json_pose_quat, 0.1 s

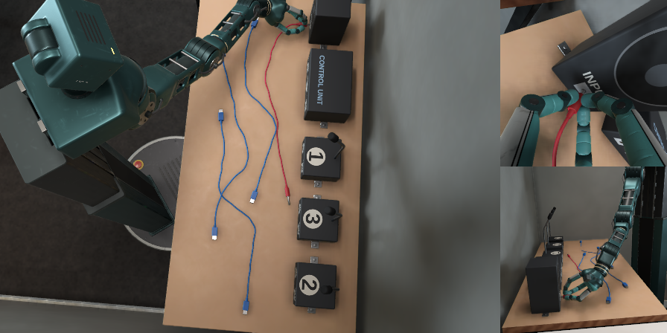R 710 161 47, 68 -54 -50, -35 -83 43, 9, tips 0 -17 152, 5 3 150, -14 8 151. Base. Camera 138 -450 1487, 10 18 -98, 86 -51 0
{"arm": {"position": [0.710, 0.161, 0.047], "rotation": [0.282, 0.863, -0.065, 0.415], "gripper": 0.009, "thumb": [0.000, -0.017, 0.152], "index": [0.005, 0.003, 0.150], "middle": [-0.014, 0.008, 0.151]}, "base": [0.000, 0.000, 0.000]}

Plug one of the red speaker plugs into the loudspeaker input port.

{"arm": {"position": [0.700, 0.168, 0.045], "rotation": [0.277, 0.871, -0.068, 0.401], "gripper": 0.012, "index": [0.006, 0.004, 0.150], "middle": [-0.015, 0.009, 0.151]}}
